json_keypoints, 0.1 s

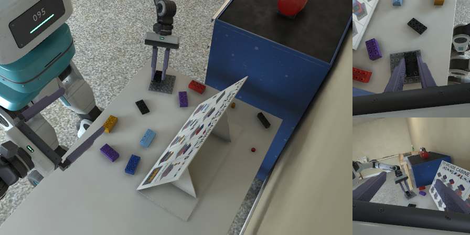R 456 -199 1127, 11 99 -7, 92 -13 -37, 128. L 401 254 801, 19 -54 -82, -94 -34 0, 30. Base. Camera 893 -520 1824, -26 51 -82, 86 50 4
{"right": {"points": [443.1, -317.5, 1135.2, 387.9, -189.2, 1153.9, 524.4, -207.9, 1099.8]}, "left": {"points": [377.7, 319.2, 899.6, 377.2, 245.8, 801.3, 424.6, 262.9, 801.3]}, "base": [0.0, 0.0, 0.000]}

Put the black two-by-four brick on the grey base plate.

{"right": {"points": [443.1, -317.4, 1135.5, 387.9, -189.1, 1154.2, 524.4, -207.8, 1100.1]}, "left": {"points": [378.1, 320.3, 896.8, 392.2, 251.8, 798.8, 411.0, 258.7, 798.7]}}
